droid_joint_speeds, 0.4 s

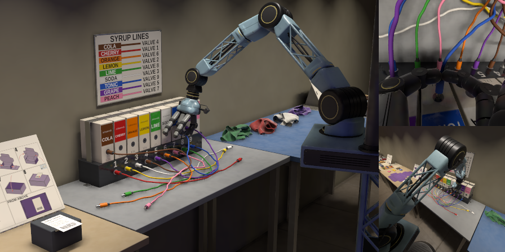R joints 40 48 27 90 -10 41 -89, 784 -230 135, 15 18 -97, 25 94 21, 0, tips 0 -13 159, 30 114 165, 0 10 161, -30 115 165. Torso joints 583. Base. Camera -77 2043 781, 34 -91 -24, -94 -35 0

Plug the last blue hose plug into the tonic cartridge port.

[0.03, -0.06, 0.00, 0.09, 0.01, -0.15, 0.02, 1.00, 0.000, 0.006, -0.004, 0.000, -0.014, 0.009, 0.000, -0.008, -0.005, 0.000, -0.008, 0.007, 0.000, 0.000, 0.000, 0.000]
